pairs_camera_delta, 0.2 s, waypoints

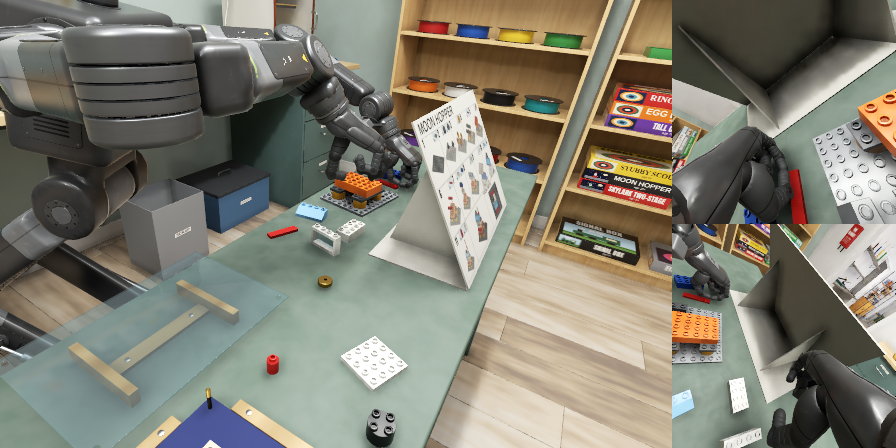R 38 -75 711, -7 87 48, 98 -2 19, 24, tips 17 19 106, 16 74 108, 6 43 74, -10 40 66, -22 39 59. L 174 -98 1053, -8 87 48, -88 -29 38, 0, tips 17 -39 106, 20 -50 107, 7 -44 65, -10 -42 58, -22 -41 52. Base. Camera 1173, 8 -87 -49

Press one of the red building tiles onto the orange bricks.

R: position x=+1 y=+0 z=+0 grip=-1 thumb thumb_x=+0 thumb_y=+0 thumb_z=+0 index index_x=+0 index_y=+0 index_z=+0 middle middle_x=+0 middle_y=+0 middle_z=-1 ring ring_x=+0 ring_y=+0 ring_z=+0 little little_x=+1 little_y=+0 little_z=-1 | L: position x=+1 y=-14 z=-7 rotation rx=+0.1 ry=+0.0 rz=+0.0 grip=+1 thumb thumb_x=+1 thumb_y=+0 thumb_z=+0 index index_x=-1 index_y=-2 index_z=+0 middle middle_x=+0 middle_y=+0 middle_z=+2 ring ring_x=+0 ring_y=+1 ring_z=+1 little little_x=+1 little_y=+1 little_z=+1
